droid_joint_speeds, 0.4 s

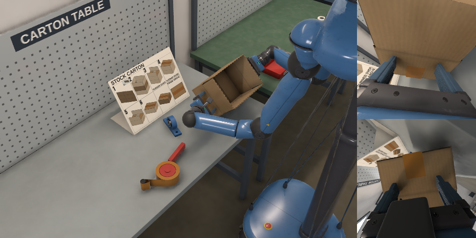R joints 17 9 81 73 -91 46, 531 -131 132, 26 92 -30, -75 0 -67, 90. L joints 22 11 79 73 -96 44, 530 168 135, 27 -92 -29, -74 0 -67, 90. Torso joints 763. Base. Camera -327 1316 1348, 50 -54 -68, -75 -66 -2

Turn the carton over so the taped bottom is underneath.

[-0.08, 0.22, -0.21, -0.34, -0.24, 0.98, 0.04, -0.09, 0.20, -0.19, -0.36, -0.22, 0.97, 0.04, 0.000, 0.000, 0.000, 0.000]
